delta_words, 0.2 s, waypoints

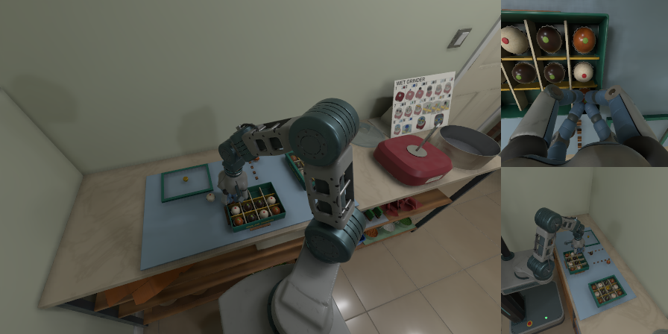R -72 648 451, -9 99 5, -88 -10 46, 10, tips 0 -16 156, 14 0 156, 0 14 156, -12 0 156. Base. Camera 705, 0 73 69, 100 0 0

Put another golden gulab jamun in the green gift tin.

R left 3 up 16 away 1 tipright 1 open 24t500488501i514500501m500514501r484500501 B500500500
